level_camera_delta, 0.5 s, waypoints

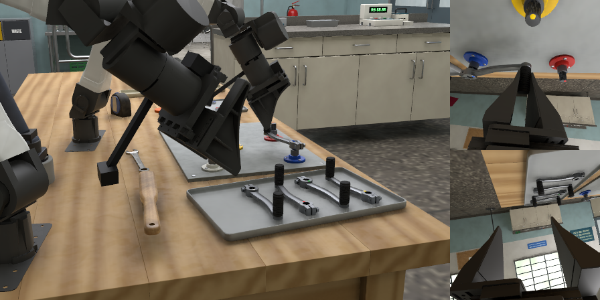R -13 210 655, 67 61 41, -51 -1 86, 75. L 89 285 1157, 50 87 -1, 6 -2 100, 16. Camera 349, 0 29 96, 100 1 0

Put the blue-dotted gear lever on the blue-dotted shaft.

L499504500500500501490
